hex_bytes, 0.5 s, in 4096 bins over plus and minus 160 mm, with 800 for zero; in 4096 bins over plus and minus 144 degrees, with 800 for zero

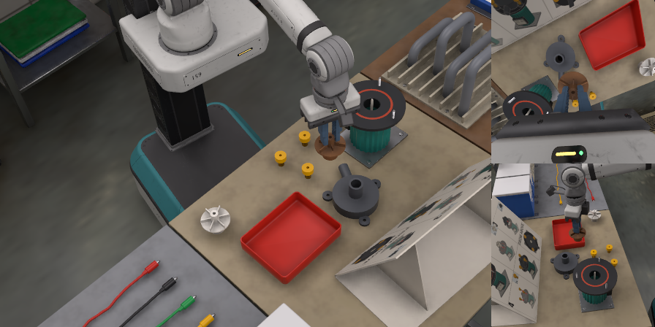R 70 1177 989, 0 100 0, -93 0 -36, 16. Camera 1368, -7 78 62, 100 9 0

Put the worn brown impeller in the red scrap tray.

B0BCADA9C7FF7FD7F5EE9
